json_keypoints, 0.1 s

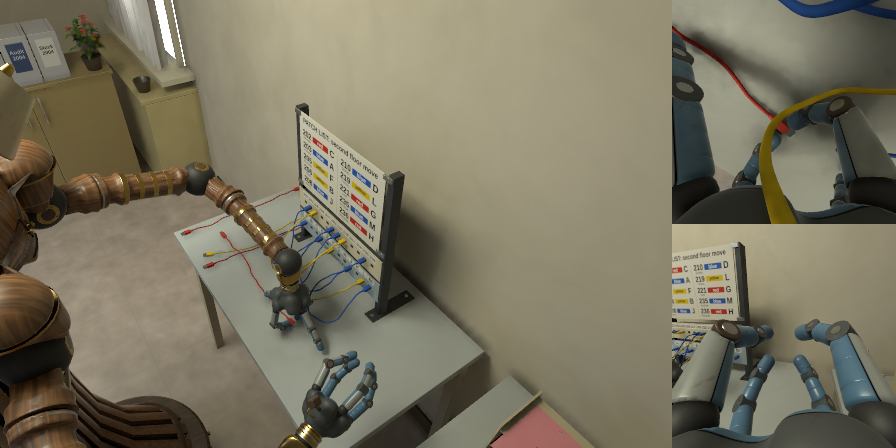R 706 -384 1050, 87 41 26, 47 -57 -68, 50, tips 0 -34 179, 35 0 179, 0 35 179, -35 0 179. L 663 1 789, 0 0 -100, 96 29 0, 20, tips 0 20 162, 144 0 159, 0 -20 162, -146 0 157. Base. Camera 374 -921 2049, 33 68 -65, 91 -42 2
{"right": {"points": [601.1, -433.6, 1019.4, 689.7, -364.3, 1073.9, 722.3, -403.8, 1026.4], "thumb": [0.0, -34.3, 179.3], "index": [34.8, 0.0, 179.4], "middle": [0.1, 35.1, 179.3], "ring": [-34.9, 0.3, 179.1]}, "left": {"points": [663.0, 1.3, 909.2, 682.1, 6.8, 789.2, 643.5, -4.7, 789.3], "thumb": [0.0, 20.1, 162.5], "index": [144.5, 0.0, 159.0], "middle": [-0.3, -19.8, 162.4], "ring": [-145.7, -0.1, 157.4]}, "base": [0.0, 0.0, 0.000]}

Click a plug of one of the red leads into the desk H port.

{"right": {"points": [600.9, -434.2, 1019.3, 689.5, -364.9, 1073.7, 722.0, -404.4, 1026.3], "index": [34.9, 0.0, 179.3], "ring": [-35.1, 0.3, 179.1]}, "left": {"points": [662.6, 1.0, 901.4, 681.7, 6.5, 781.4, 643.2, -5.0, 781.4], "index": [147.1, 0.0, 156.4], "middle": [-0.3, -19.7, 162.4], "ring": [-145.8, -0.1, 157.3]}}
